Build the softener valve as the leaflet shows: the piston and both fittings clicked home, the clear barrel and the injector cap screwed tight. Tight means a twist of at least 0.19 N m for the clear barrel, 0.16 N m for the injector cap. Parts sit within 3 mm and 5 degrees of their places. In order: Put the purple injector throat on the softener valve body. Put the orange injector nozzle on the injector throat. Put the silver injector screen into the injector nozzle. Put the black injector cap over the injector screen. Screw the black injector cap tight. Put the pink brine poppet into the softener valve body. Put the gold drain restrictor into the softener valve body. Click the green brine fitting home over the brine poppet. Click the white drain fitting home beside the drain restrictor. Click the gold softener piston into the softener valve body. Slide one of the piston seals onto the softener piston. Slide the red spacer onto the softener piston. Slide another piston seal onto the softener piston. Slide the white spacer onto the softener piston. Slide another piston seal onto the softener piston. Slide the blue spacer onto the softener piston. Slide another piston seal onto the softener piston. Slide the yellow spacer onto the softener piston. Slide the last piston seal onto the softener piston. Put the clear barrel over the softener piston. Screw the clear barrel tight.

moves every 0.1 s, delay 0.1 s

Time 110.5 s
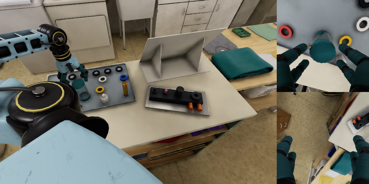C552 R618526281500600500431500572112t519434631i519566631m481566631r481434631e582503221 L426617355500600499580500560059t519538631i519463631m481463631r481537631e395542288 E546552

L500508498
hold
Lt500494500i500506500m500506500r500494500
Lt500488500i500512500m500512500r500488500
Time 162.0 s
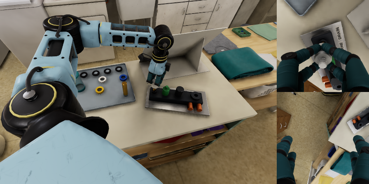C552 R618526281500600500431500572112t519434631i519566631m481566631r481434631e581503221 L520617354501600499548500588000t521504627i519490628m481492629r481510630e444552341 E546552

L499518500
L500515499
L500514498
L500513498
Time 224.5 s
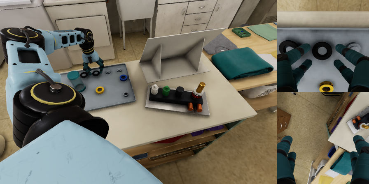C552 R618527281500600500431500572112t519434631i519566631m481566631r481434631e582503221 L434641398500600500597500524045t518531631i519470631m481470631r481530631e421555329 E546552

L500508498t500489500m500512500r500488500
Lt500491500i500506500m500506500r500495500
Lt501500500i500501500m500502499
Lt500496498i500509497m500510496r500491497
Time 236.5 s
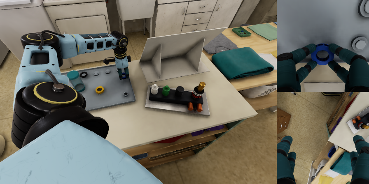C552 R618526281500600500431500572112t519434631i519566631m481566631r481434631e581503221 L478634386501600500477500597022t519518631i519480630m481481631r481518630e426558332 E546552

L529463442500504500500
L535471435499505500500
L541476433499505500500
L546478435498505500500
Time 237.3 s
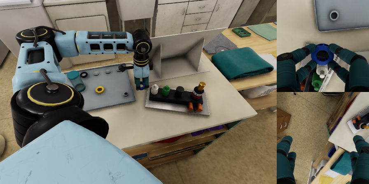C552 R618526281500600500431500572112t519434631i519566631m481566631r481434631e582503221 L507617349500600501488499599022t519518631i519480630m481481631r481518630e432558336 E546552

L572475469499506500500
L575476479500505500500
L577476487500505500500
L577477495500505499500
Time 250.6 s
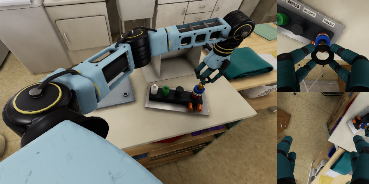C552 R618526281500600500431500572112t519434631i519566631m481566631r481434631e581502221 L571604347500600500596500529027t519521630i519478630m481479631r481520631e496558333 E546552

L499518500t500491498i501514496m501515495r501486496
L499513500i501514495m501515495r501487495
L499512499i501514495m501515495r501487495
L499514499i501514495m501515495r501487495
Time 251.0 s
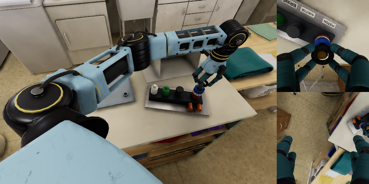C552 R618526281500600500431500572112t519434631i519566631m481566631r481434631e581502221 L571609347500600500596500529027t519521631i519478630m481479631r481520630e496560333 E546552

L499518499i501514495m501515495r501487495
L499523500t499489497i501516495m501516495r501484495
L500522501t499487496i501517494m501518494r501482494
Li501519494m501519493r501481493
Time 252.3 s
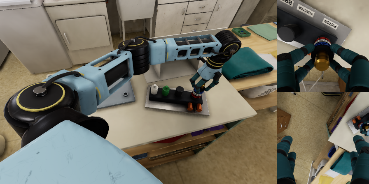C552 R618526281500600500431500572112t519434631i519566631m481566631r481434631e581503221 L571617347500600499596501529030t519522631i519476631m481476631r481522630e496564332 E546552

L499499499t500509500i500492500m500493500r500509500
Lt500506500r500507500
Li500498500
L499497499
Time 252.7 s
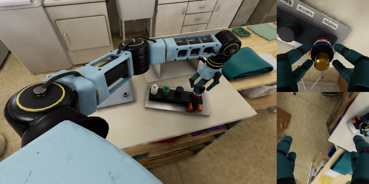C552 R618526281500600500431500572112t519434631i519566631m481566631r481434631e581502221 L571617347500600499596501529044t519530631i519469631m481470631r481529631e496564332 E546552

L499486499
L497472499
L485459497
L470455495t500501501i500499501m500499500r500501501
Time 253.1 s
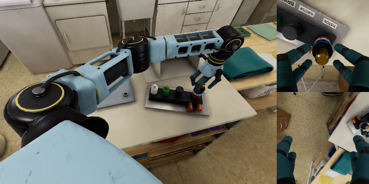C552 R618526281500600500431500572112t519434631i519566631m481566631r481434631e581502221 L570610347500600500596500529043t519530631i519470631m481470631r481530631e494561334 E546552

L450469492t500501501
L434490491t500501500
L423509492
L419517493
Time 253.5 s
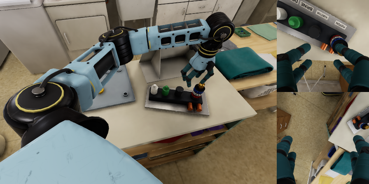C552 R618526281500600500431500572112t519434631i519566631m481566631r481434631e581503221 L552604344501600501596499529045t519531631i519469631m481469631r481531631e475561341 E546552

L418521496
L419521498
L419521501
L419521503
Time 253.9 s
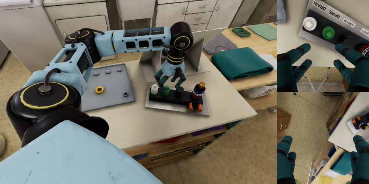C552 R618526281500600500431500572112t519434631i519566631m481566631r481434631e581503221 L525610344501600500596499529046t519531631i519469631m481469631r481531631e449562341 E546552

L419522506
L420522509
L421522513
L422521515500500501500
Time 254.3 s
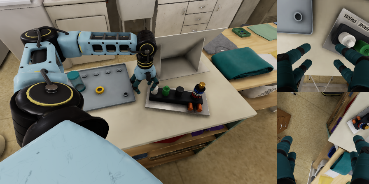C552 R618526281500600500431500572112t519434631i519566631m481566631r481434631e582503221 L499618347500600500596500529046t519531631i519469631m481469631r481531631e425555332 E546552

L422520518
L423520520
L424520523e469475466
L425519525
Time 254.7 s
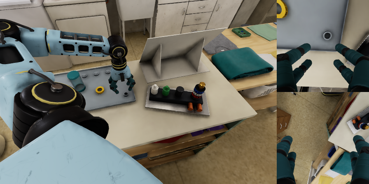C552 R618526281500600500431500572112t519434631i519566631m481566631r481434631e582503221 L474625354500600500596500528046t519531631i519469631m481469631r481531631e411544320 E546552

L428519526
L432518526501500500500
L444515522
L458510517
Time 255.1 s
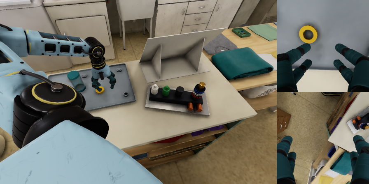C552 R618526281500600500431500572112t519434631i519566631m481566631r481434631e582503221 L452632363501600500596499529046t519531631i519469631m481469631r481531631e406540313 E546552

L475505509
hold
L496500500
hold
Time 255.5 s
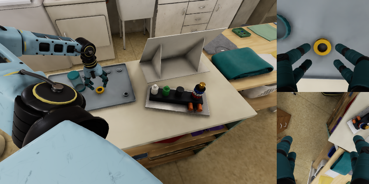C552 R618526281500600500431500572112t519434631i519566631m481566631r481434631e582503221 L445633366500600500596500528046t519531631i519469631m481469631r481531631e406539312 E546552

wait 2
L501511498
L501522497
L501528497
L500525498t500494500i500507500m500506500r500493500
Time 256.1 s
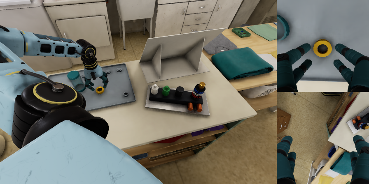C552 R618526281500600500431500572112t519434631i519566631m481566631r481434631e582503221 L445638366500600500596500529046t519531631i519469631m481469631r481531631e407541315 E546552

L500517498t500488500i500513500m500512500r500487500
Lt500488500i500513500m500512500
L500502498500500500500t500497499i500505499m500505499r500495499
Lt500495498i500510497m500510497r500490497
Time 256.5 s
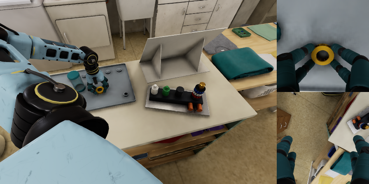C552 R618526281500600500431500572112t519434631i519566631m481566631r481434631e582503221 L445643366500600500596500528028t519522631i519478632m481477632r481522632e408542316 E546552

Lt500491496i500516493m500516494r500483493
L501498498t500489496i500518493m500518494r500481493
L505487496
L512475493i500516494
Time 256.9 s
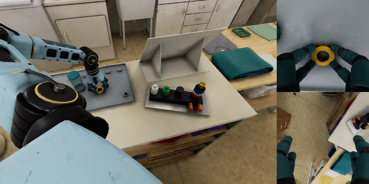C552 R618526281500600500431500572112t519434631i519566631m481566631r481434631e582503221 L445643365500600500596500528024t519520630i519480630m481478631r481521631e408542316 E546552

L531468484i500516494m500517494
L550467476
L565470471
L573473469
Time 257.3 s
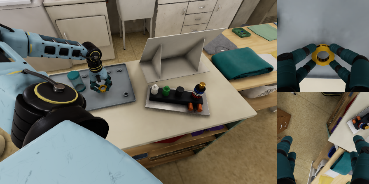C552 R618526281500600500431500572112t519434631i519566631m481566631r481434631e582503221 L456633361500600500596500529023t519520629i519480630m481478631r481521631e408540316 E546552

L577475470
L578475472
L579475475
L579475478
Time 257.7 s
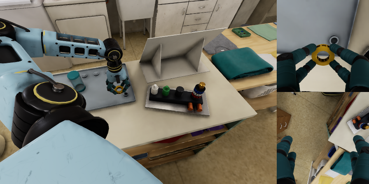C552 R618526281500600500431500572112t519434631i519566631m481566631r481434631e582503221 L481625351500600500596500529023t519520629i519480630m481478631r481521631e415548325 E546552

L580475482
L581475485e566532536
L582475487
L582475490
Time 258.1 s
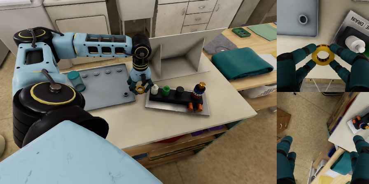C552 R618526281500600500431500572112t519434631i519566631m481566631r481434631e582503221 L508617346500600500596500529023t519520629i519480630m481478631r481521631e435560337 E546552

L582475492
L582475495
L582475498
L582475500
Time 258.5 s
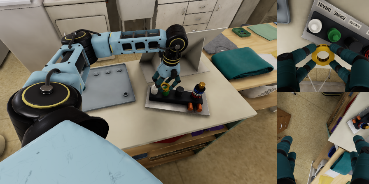C552 R618526281500600500431500572112t519434631i519566631m481566631r481434631e581503221 L535609344499600499596501529023t519520629i519480630m481478631r481521631e463563342 E546552

L580476503
L576478504
L563482505
L546486504
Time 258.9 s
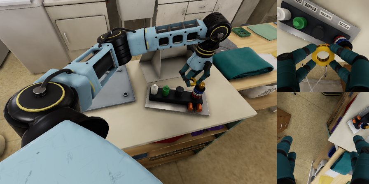C552 R618526281500600500431500572112t519434631i519566631m481566631r481434631e581502221 L561601345499600499596501529023t519520629i519480630m481478631r481521631e489559336 E546552

L526492503
hold
L502499502
hold
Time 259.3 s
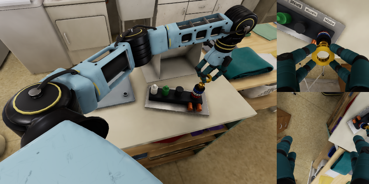C552 R618526281500600500431500572112t519434631i519566631m481566631r481434631e581502221 L571599346499600499596501529023t519520629i519480630m481478631r481521631e496556333 E546552

hold
hold
hold
hold
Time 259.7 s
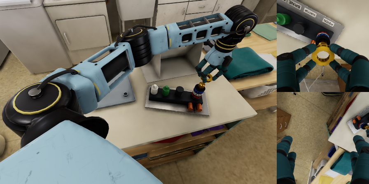C552 R618526281500600500431500572112t519434631i519566631m481566631r481434631e581503221 L571599347500600500596500529023t519520629i519480630m481478631r481521631e496556333 E546552

L498500499
hold
hold
L498499499
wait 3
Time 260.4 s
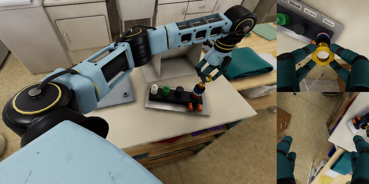C552 R618526281500600500431500572112t519434631i519566631m481566631r481434631e581502221 L570599347500600500596500529023t519520629i519480630m481478631r481521631e495556334 E546552

L499511500499500500500
L498521500498500500500
L498525500
L498521500
L499516500
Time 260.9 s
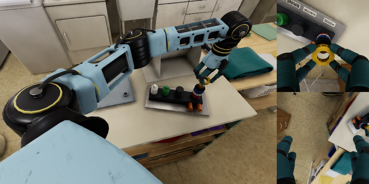C552 R618526281500600500431500572112t519434631i519566631m481566631r481434631e581503221 L570605347500600498596501529023t519520629i519480630m481478631r481521631e495559333 E546552

L499515499
L499517499
L499520499
L499515499
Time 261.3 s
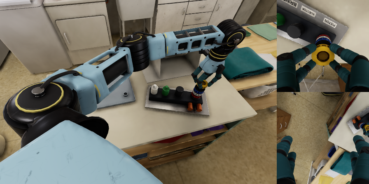C552 R618526281500600500431500572112t519434631i519566631m481566631r481434631e581502221 L570611347500600498596501529023t519520629i519480630m481478631r481521631e495562333 E546552

hold
hold
hold
hold
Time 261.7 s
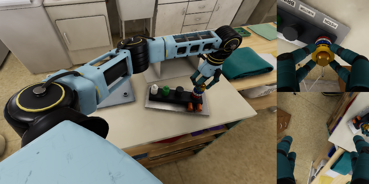C552 R618526281500600500431500572112t519434631i519566631m481566631r481434631e581502221 L570614347500600498596500529023t519520629i519480630m481478631r481521631e495563333 E546552

Lt499493498i500514495m500515495r500484494
L499500499t499500500i500504498m500506498r500494497
Lt499507502i500494501m500496500r500505500
Lt499510501i500490500m500492500r500508500
L499499499t499510501i500489501m500492500r500508500
Lt500506500i500493500
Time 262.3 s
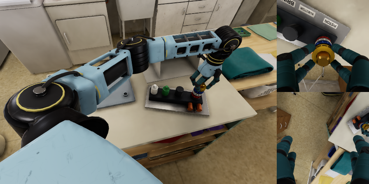C552 R618526281500600500431500572112t519434631i519566631m481566631r481434631e581503221 L570614347500600498596500529036t518527631i519474631m481474631r481526631e495563333 E546552

Lt500501500r500503500
Lm500499500
L499492499
L498479499
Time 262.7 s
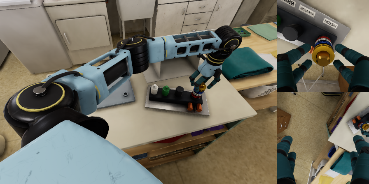C552 R618526281500600500431500572112t519434631i519566631m481566631r481434631e581503221 L570613347500600498596500529044t518530631i519470631m481470631r481530631e495563333 E546552

L488466499i500501500
L471459500
L450464501t500501500i500499500m500499500r500501500
L432478502500499500500
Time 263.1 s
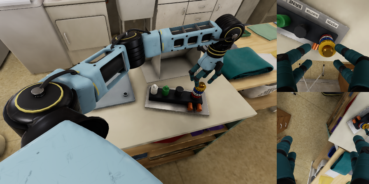C552 R618526281500600500431500572112t519434631i519566631m481566631r481434631e580502221 L563602347501600499596500529044t518530631i519470631m481470631r481530631e487559337 E546552

L421493503
L416502504
L415506505
L416506506
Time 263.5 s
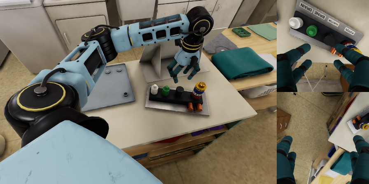C552 R618526281500600500431500572112t519434631i519566631m481566631r481434631e581503221 L537601349502600499596498529045t518531631i519469631m481469631r481531631e462560342 E546552

L416506508499499502500
L416506509
L417506511
L417506512
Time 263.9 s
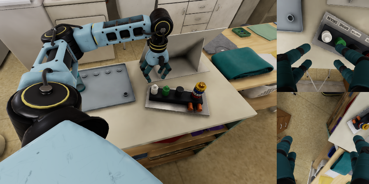C552 R618526281500600500431500572112t519434631i519566631m481566631r481434631e581503221 L510603352501600499595499530046t518531631i519469631m481469631r481531631e435557337 E546552

L417506513500499501500
L417506515
L418505517500499501500
L419505519e461474458
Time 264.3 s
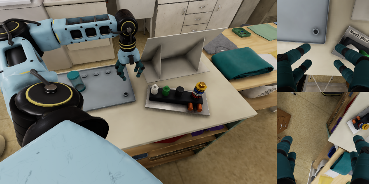C552 R618526281500600500431500572112t519434631i519566631m481566631r481434631e582503221 L483605358501600499595499531046t518531631i519469631m481469631r481531631e414546324 E546552

L420505520500499501500e468480460
L420506522
L421506523
L421506525501499501500
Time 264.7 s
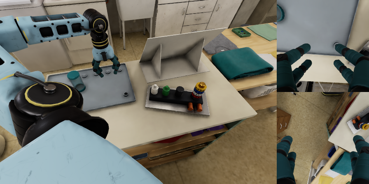C552 R618526281500600500431500572112t519434631i519566631m481566631r481434631e582503221 L457608366501600499595499532046t518531631i519469631m481469631r481531631e405540311 E546552

L422505526
L422505528
L423505530501499501500e498502497
L423505531e501507504
